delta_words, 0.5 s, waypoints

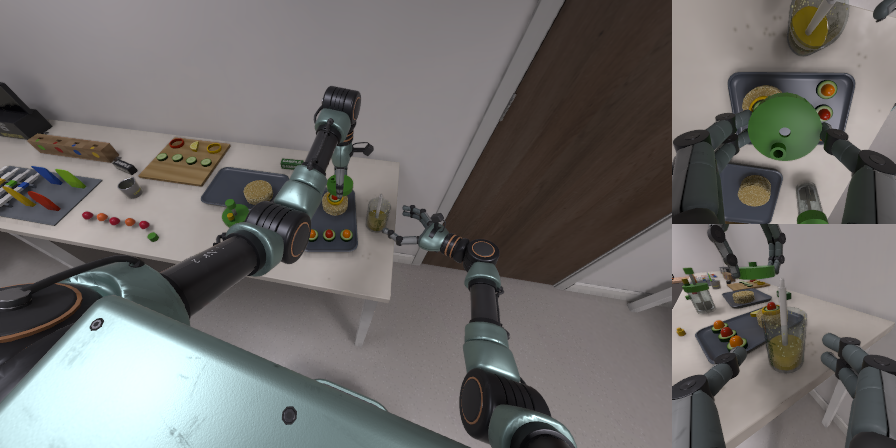R 180 603 463, -71 24 66, 68 0 73, 83, tips 0 -51 146, 12 50 147, -12 50 147. L 12 533 551, 0 100 0, -4 0 -100, 68, tips 0 44 145, 12 -41 146, -12 -40 147. Base. Head 20 53. Camera 684, 0 80 60, 100 0 0

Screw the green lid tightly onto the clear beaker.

R right 1 away 1 tipaway 0 open 1t500500500i500500500m500500500 L right 71 up 23 near 15 cw 26 close 15t500465491i500528494m500528494 B500500500 E500500
